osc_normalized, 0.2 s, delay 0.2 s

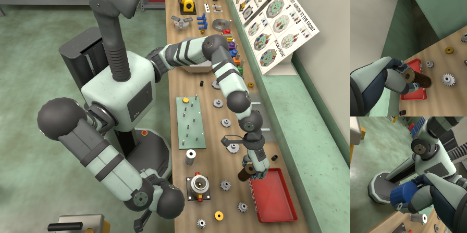R 360 -256 182, 0 0 -100, -91 41 0, 51, tips 12 6 104, 18 69 105, 4 71 105, -10 65 102. L 609 -10 157, 0 -1 -100, -90 44 0, 31, tips 13 -17 104, 18 -61 106, 4 -60 106, -10 -55 102. Base. Camera 504 -369 845, -28 49 -83, 84 54 4

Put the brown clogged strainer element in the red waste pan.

[0.002, 0.001, 0.000, 0.000, 0.000, 0.000, 0.09, 0.001, -0.007, 0.000, 0.000, 0.000, 0.000, -0.004, 0.006, 0.000, 0.000, 0.000, 0.000, 0.127, 0.111, -0.123, 0.001, 0.009, 0.059, 0.62, 0.000, -0.020, -0.013, -0.002, 0.016, -0.008, -0.003, 0.009, -0.002, 0.000, 0.006, 0.000, 0.000, 0.000, 0.000]
